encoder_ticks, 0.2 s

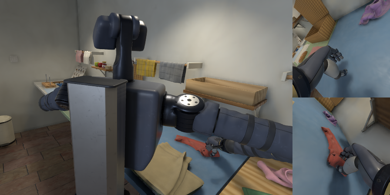R joints 111 102 -148 120 -7 -7 69, 424 -381 28, 37 5 -93, 85 39 36, 23, tips 15 26 125, 21 63 125, 4 64 125, -12 65 121, -28 67 110. L joints 49 61 -58 124 36 -78 65, 509 253 97, 4 1 -100, -99 -11 -4, 38, tips 15 -20 124, 21 -73 125, 4 -73 125, -13 -74 121, -28 -76 109. Torso joints 668. Base. Camera -454 -217 556, 93 24 -27, 27 -96 5
3307,3203,366,3413,1969,1964,2836,23,15,26,125,21,63,125,4,64,125,-12,65,121,-28,67,110,2609,2738,1383,3460,2458,1155,2788,38,15,-20,124,21,-73,125,4,-73,125,-13,-74,121,-28,-76,109,668,0,0,2048

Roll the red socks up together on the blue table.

3310,3202,358,3406,1919,1977,2886,14,15,31,124,21,60,124,4,62,124,-12,58,121,-27,60,109,2609,2738,1383,3460,2458,1155,2787,39,15,-20,124,21,-74,125,4,-73,125,-13,-74,121,-28,-76,109,668,0,0,2048
